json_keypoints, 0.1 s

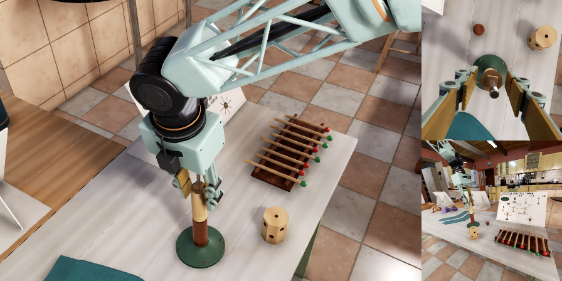R 959 -63 202, 0 -22 -98, -100 0 0, 52. Camera 653 400 856, 38 -63 -67, -86 -51 0
{"arm": {"points": [958.9, -37.0, 319.2, 995.2, -62.8, 202.1, 922.9, -62.9, 202.0]}}

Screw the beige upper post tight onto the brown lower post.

{"arm": {"points": [959.9, -59.6, 323.1, 995.8, -64.5, 203.2, 923.5, -64.7, 203.3]}}
